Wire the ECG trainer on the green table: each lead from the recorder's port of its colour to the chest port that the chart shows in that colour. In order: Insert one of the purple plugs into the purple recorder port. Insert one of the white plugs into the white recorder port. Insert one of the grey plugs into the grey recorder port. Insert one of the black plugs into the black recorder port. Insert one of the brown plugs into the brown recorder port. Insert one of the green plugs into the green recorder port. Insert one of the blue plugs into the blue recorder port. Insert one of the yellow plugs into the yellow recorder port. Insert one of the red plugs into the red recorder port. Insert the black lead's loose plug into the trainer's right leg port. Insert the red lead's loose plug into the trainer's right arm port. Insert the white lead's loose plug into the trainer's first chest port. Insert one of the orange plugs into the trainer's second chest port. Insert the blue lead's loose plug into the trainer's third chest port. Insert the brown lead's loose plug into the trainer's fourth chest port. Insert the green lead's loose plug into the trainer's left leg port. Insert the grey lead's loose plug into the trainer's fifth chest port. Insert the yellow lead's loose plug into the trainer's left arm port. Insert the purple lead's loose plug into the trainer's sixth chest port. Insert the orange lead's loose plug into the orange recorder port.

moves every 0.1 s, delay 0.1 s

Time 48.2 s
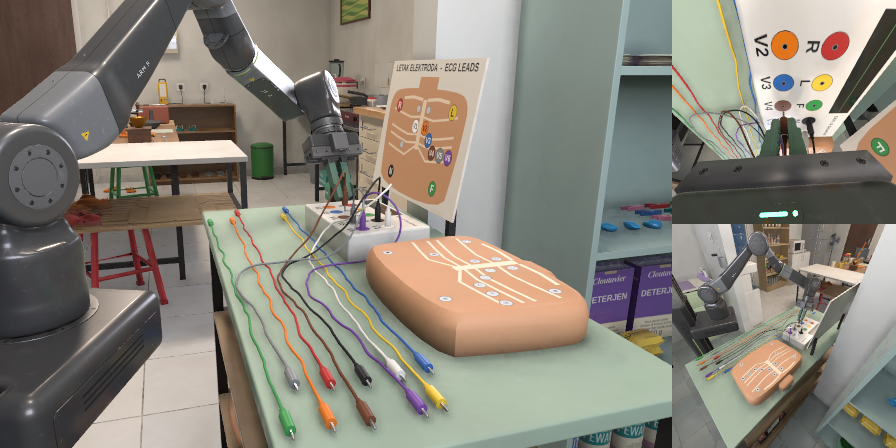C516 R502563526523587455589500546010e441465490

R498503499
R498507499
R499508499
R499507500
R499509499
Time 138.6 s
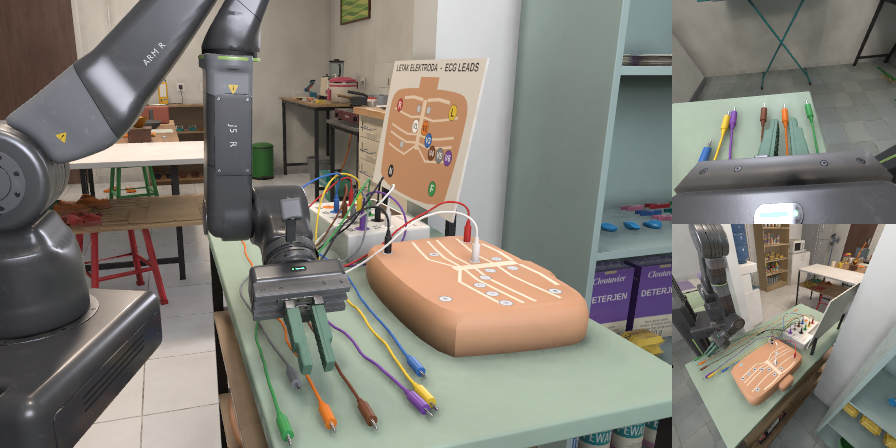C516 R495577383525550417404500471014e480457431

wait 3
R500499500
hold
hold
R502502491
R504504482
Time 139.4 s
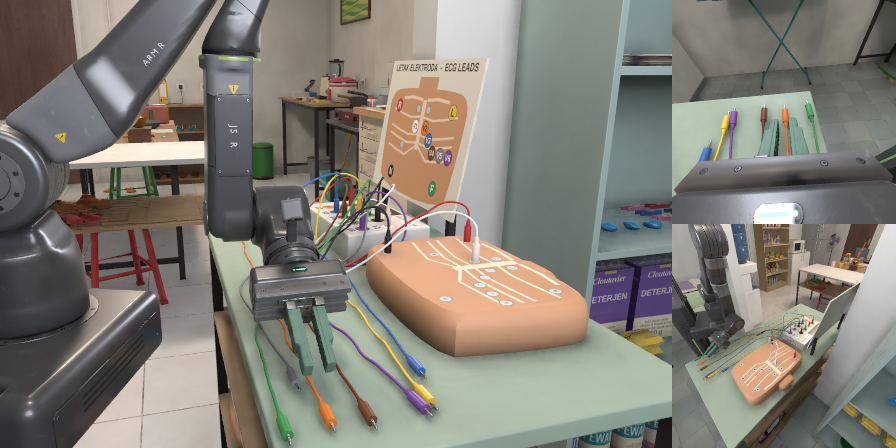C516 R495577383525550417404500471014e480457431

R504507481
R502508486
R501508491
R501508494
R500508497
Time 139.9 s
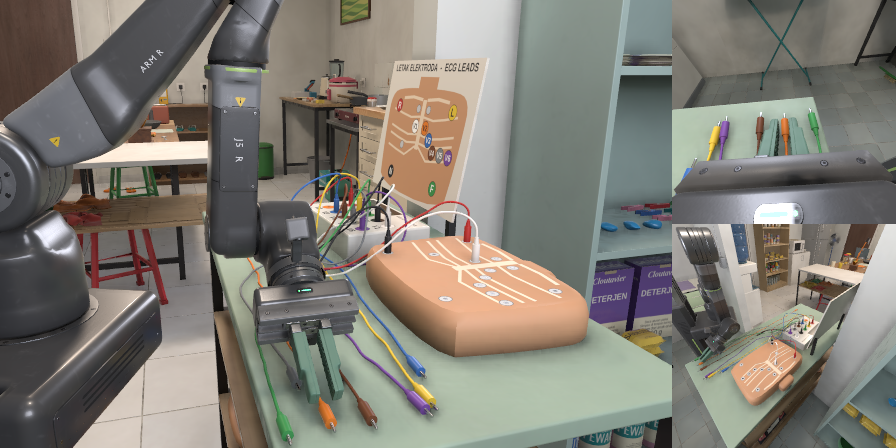C516 R497581375525550417404500471014e485461420

R499506498500500500486
R499503499
R500501500
hold
hold
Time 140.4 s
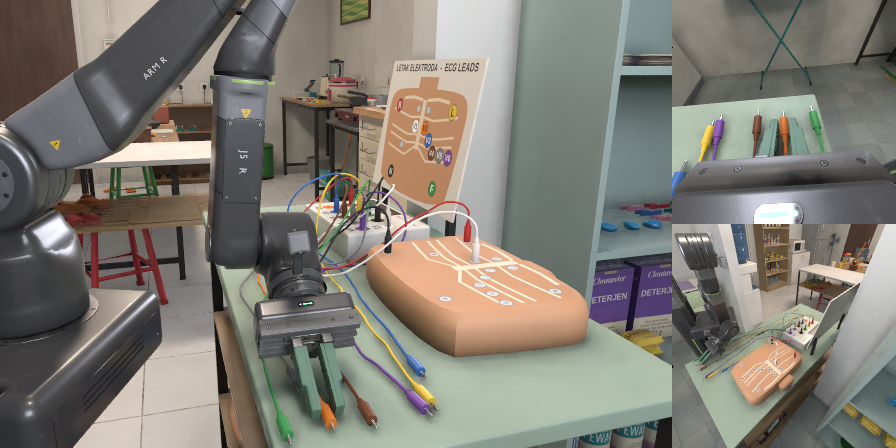C516 R497584374525550417404500471014e488464419

hold
hold
hold
R498489504
R497478507501500500500
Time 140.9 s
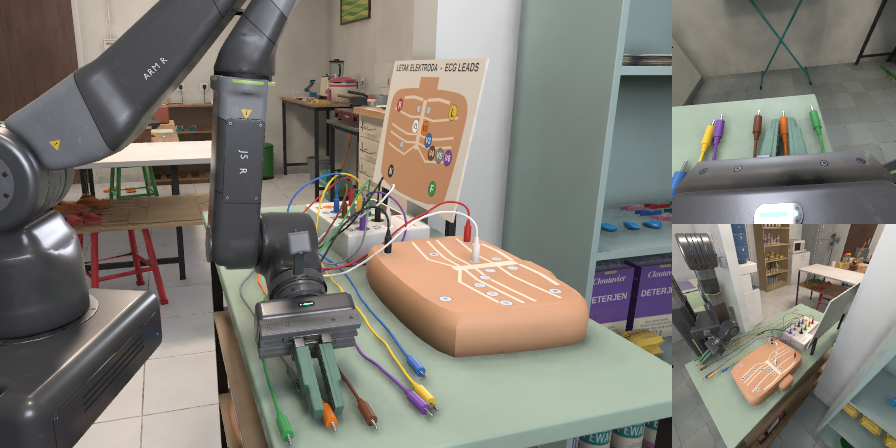C516 R497584374525550417404500471010e488464419

R496471510505502501500
R497466512510503503500
R496460515515504504500
R495458518517504504500
R501464522517504504500
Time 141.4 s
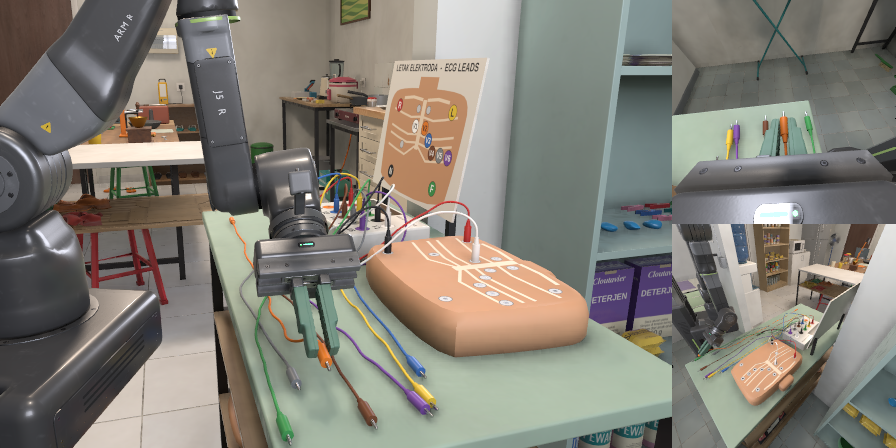C516 R496567380520563425403500475010e465442422

R507473524515503504500
R506485516509502502500
R501495506
hold
hold
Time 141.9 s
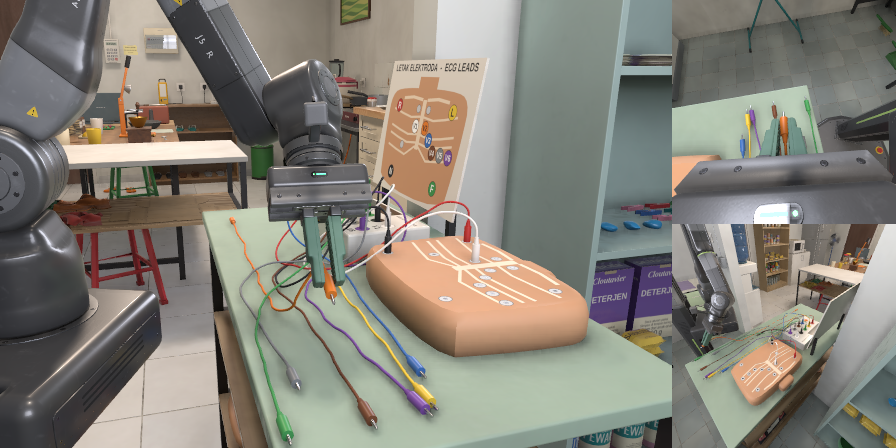C516 R497555389513578439402500479010e444431423

hold
hold
hold
R498500500
hold
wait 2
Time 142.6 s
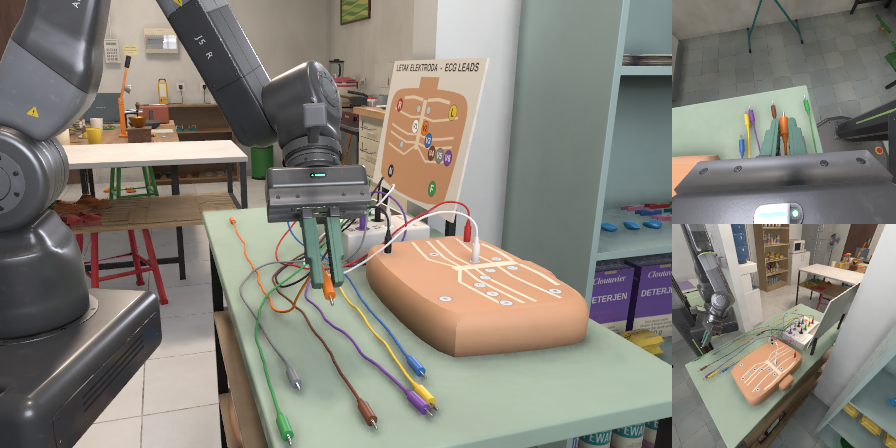C516 R497555388513578439402500479010e444431423

R514492516510502502500
R529484534520505504500
R539483545526506504500
R545486549529506504500
R550489550531506504500
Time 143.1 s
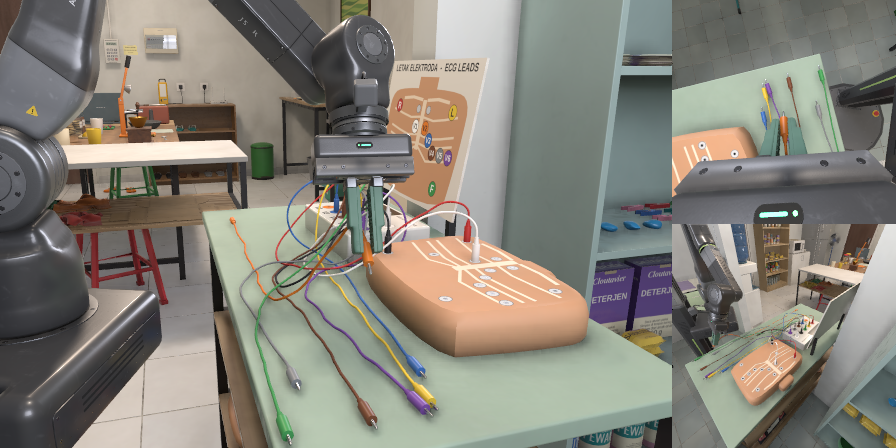C516 R510550403505593464401500486010e442430423

R552492550532506503500
R553495550533507502500
R553499549534507501500
R552506547533507500500
R548514543531507499500
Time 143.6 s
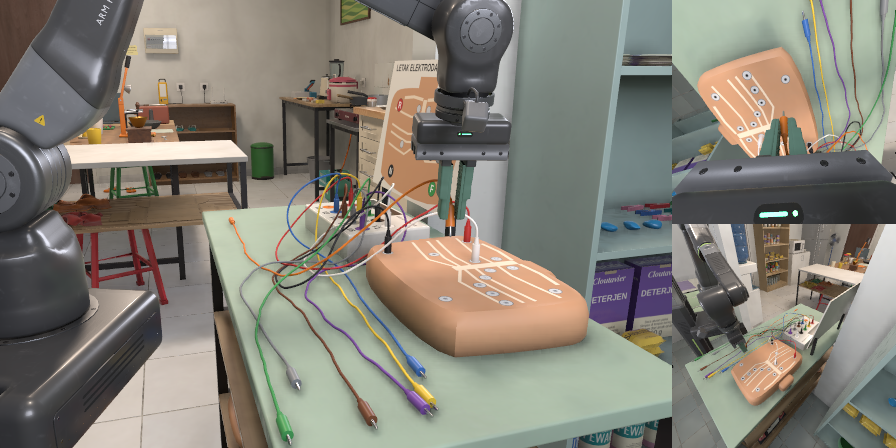C516 R539547431499597524400500498010e459438422

R538522535522505499500
R527527526513503499500
R515528516506502499500
R506526507
R501517502
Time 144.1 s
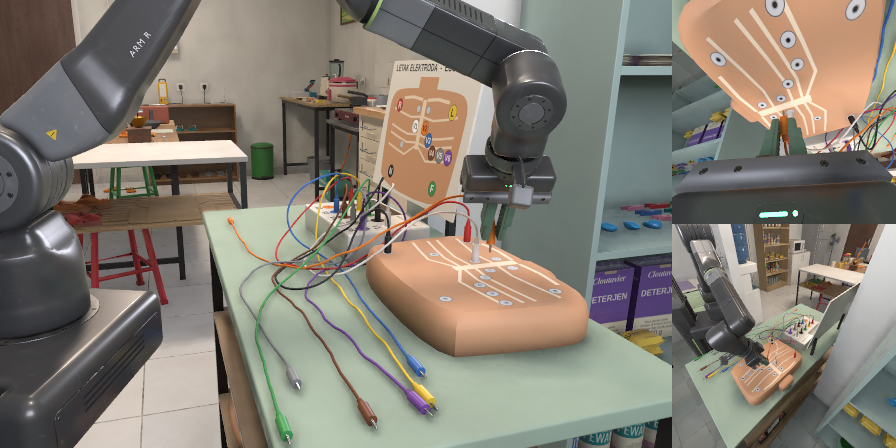C516 R555560446502586551400500504011e477453421

hold
hold
hold
hold
R499503499
R500507499
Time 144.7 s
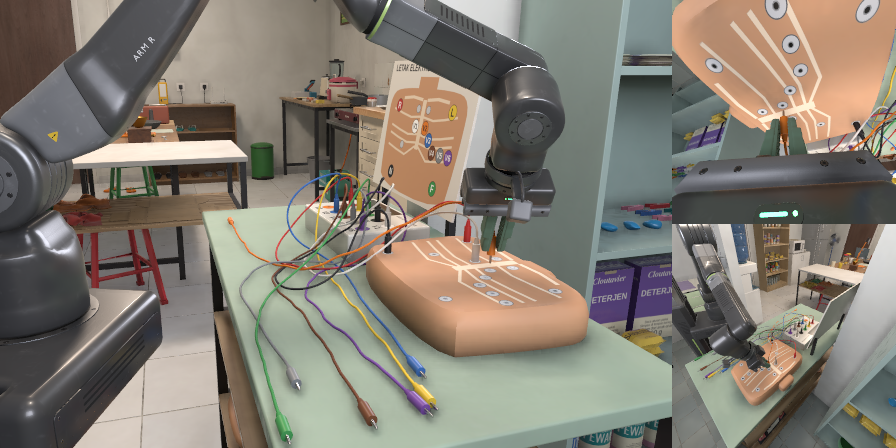C516 R556563447502586551400500505011e480455422

R500509499
R500508500
R499509500
R499512499
R499512499
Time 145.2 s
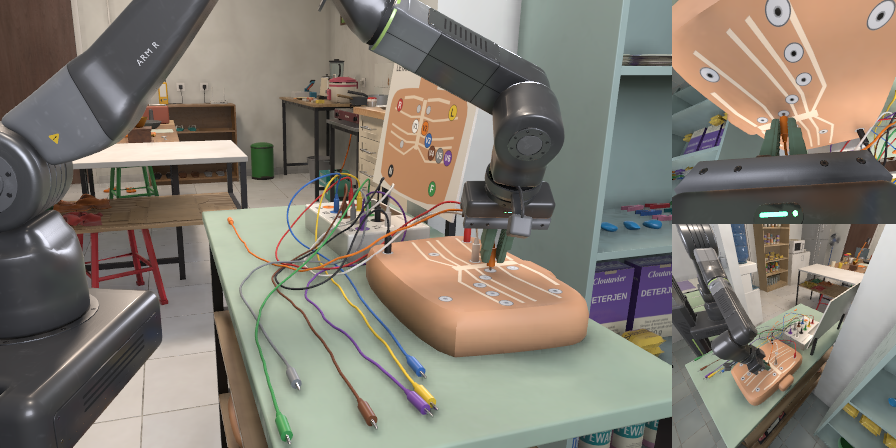C516 R556568447502586551400500505011e482457422

R499511499
hold
hold
R499502500
R499499500
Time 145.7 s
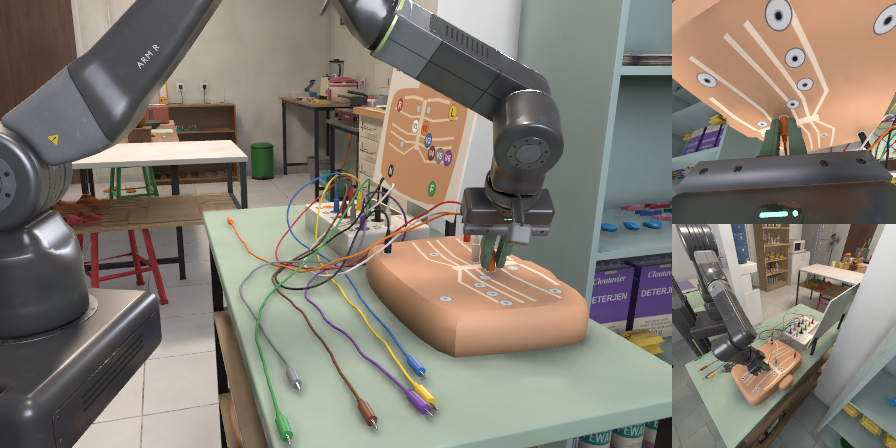C516 R556569446502585552400500505011e483459422

R499498500
hold
hold
R499498499500500500515
R499498499500500500508
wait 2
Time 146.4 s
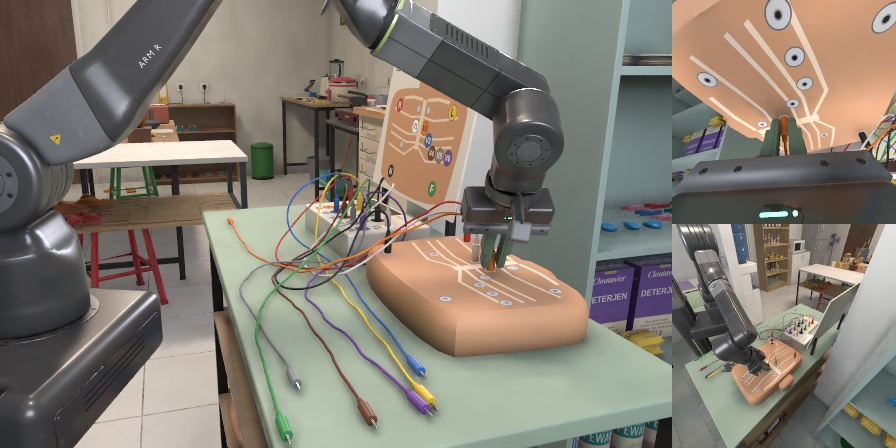C516 R556569447502586551400500505011e482458422

hold
hold
hold
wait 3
R498489494
R497477487499500500500
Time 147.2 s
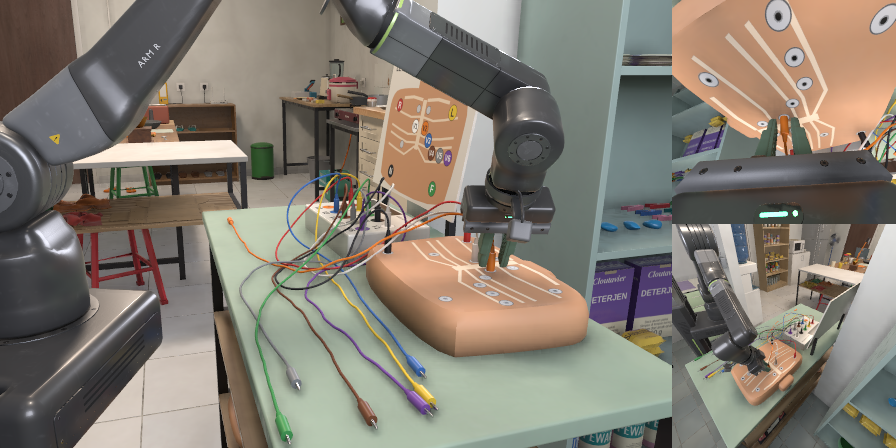C516 R556569446502586551400500505019e482458422

R494468480494498500500
R489465476488496500500
R477469474480494500500
R466478472474492500496
R459492471471491499500
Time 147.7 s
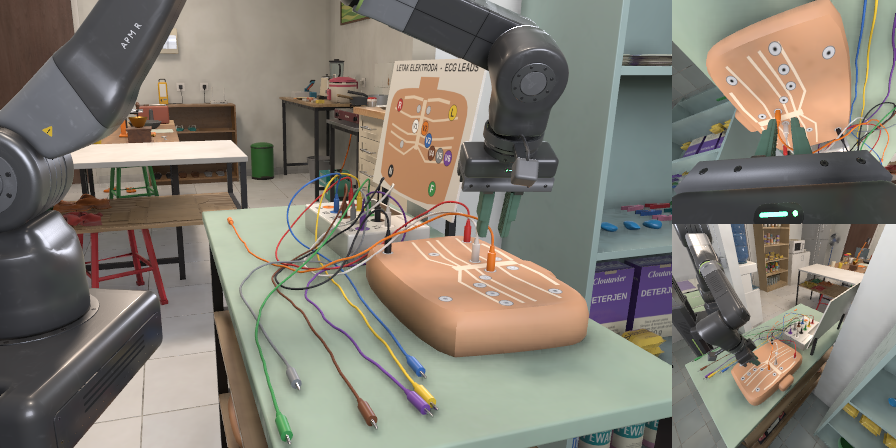C516 R551553435500594535400500499019e472448421

R456504469470491498500
R456512469469491497500
R458518470470491496500
R465527472471491495500
R474535475472491495500
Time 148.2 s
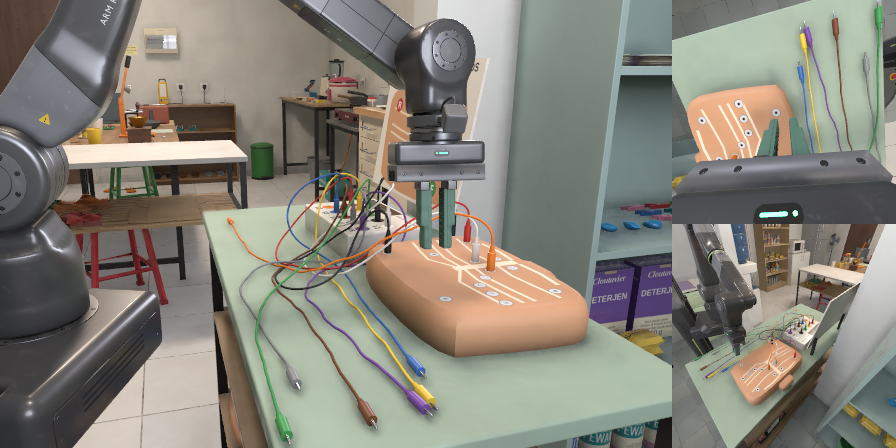C516 R528556418504598481402500483015e456438427

R484537481475492495500
R491534487480494495500
R495529492489496496500
R498524494496498498500
R499514496
